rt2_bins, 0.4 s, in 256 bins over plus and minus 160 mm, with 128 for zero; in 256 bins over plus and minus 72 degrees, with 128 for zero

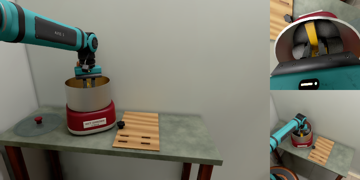R 555 4 177, 0 0 -100, -63 77 0, 21. Camera -68 -393 460, 90 26 -35, 28 -96 1

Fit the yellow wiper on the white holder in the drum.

0 128 128 129 128 128 128 182
